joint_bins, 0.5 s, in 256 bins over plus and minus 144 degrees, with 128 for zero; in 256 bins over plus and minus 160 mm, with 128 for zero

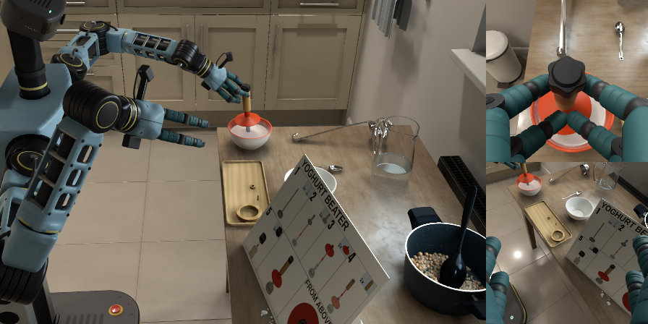R joints 67 85 -9 114 -53 87 -103, 370 -266 1216, 52 64 -57, 81 -57 11, 112, tips 19 -66 131, 19 66 131, -19 66 131, -19 -66 131. L joints 64 86 -65 116 -122 47 -49, 568 378 931, 78 -2 -63, -2 -100 1, 18, tips 19 16 131, 19 -18 131, -19 -7 128, -19 7 128. Torso joints 590. Base. Camera 403 -1181 1778, 9 81 -58, 100 -9 3

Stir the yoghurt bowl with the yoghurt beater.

128 128 128 128 128 128 128 255 128 128 128 128 128 128 128 128 128 128 128 128 129 120 129 123 125 132 129 7 128 128 128 128 128 128 128 128 128 128 128 128 128 128 128 128
